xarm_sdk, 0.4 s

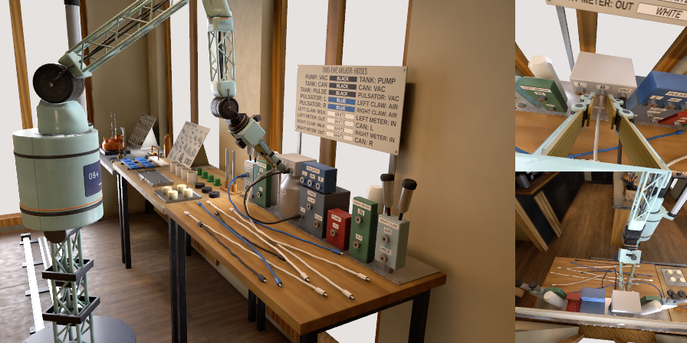R 805 256 245, 57 42 -71, 60 -80 1, 28. Base. Camera 947 -1480 639, -12 96 -24, 99 13 2
arm.set_servo_cartesian([804.6, 256.2, 245.3, 179.4, -44.7, 37.3])
arm.set_gripper_position(134)
base.move(0.0, 0.0, 0.0)

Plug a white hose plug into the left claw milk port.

arm.set_servo_cartesian([761.0, 238.7, 269.3, 179.9, -45.0, 39.9])
